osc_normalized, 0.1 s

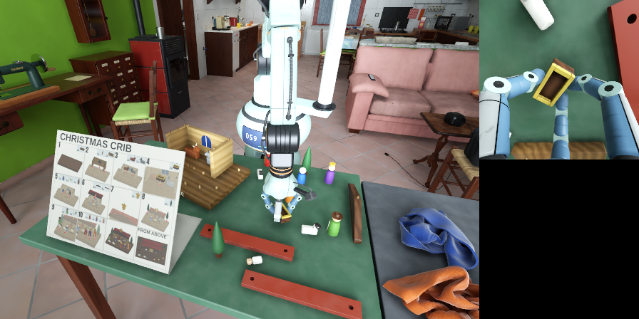R 395 251 41, -5 4 -100, 77 -64 -7, 26, tips 0 -29 147, 12 12 144, -13 12 144. Base. Camera 899 433 559, -71 -45 -54, -54 84 0

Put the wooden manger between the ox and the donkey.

[0.024, -0.102, 0.078, 0.001, -0.002, 0.038, 0.83, 0.000, 0.000, 0.000, 0.000, 0.000, 0.000, 0.000, 0.000, 0.000, 0.000, 0.000, 0.000]
